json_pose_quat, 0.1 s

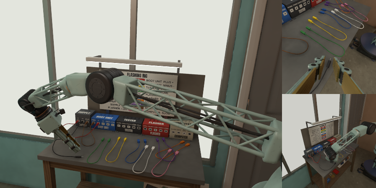R 907 -404 73, -51 -27 -82, -46 89 0, 30. Camera 386 554 694, 16 -94 -28, -98 -18 4
{"arm": {"position": [0.907, -0.404, 0.073], "rotation": [0.290, 0.228, -0.927, 0.072], "gripper": 0.030}}

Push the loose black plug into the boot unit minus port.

{"arm": {"position": [0.907, -0.405, 0.045], "rotation": [0.291, 0.228, -0.926, 0.072]}}
